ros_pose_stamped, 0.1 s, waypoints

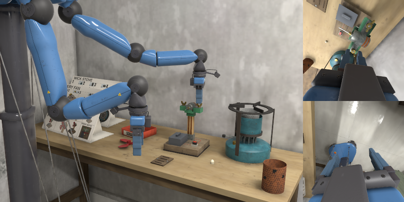R 444 -293 210, 0 0 -100, 0 -100 0, 94. L 711 261 253, 2 -1 -100, 18 98 0, 24. Base. Camera 541 -1464 666, -4 97 -24, 100 4 0
right_pose: {position: {x: 0.4440, y: -0.2930, z: 0.2100}, orientation: {x: 1.000, y: 0.000, z: 0.001, w: 0.000}}
right_gripper: {position: 0.0940}
left_pose: {position: {x: 0.7111, y: 0.2611, z: 0.2528}, orientation: {x: 0.092, y: 0.996, z: -0.002, w: 0.012}}
left_gripper: {position: 0.0243}
base: {forward: 0.0000, left: 0.0000, turn_left: 0.000}

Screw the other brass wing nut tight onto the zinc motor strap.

right_pose: {position: {x: 0.4441, y: -0.2930, z: 0.2098}, orientation: {x: 1.000, y: 0.000, z: 0.001, w: 0.000}}
left_pose: {position: {x: 0.7111, y: 0.2617, z: 0.2447}, orientation: {x: 0.337, y: 0.941, z: 0.001, w: 0.011}}
left_gripper: {position: 0.0003}
base: {forward: -0.0003, left: 0.0000, turn_left: -0.001}
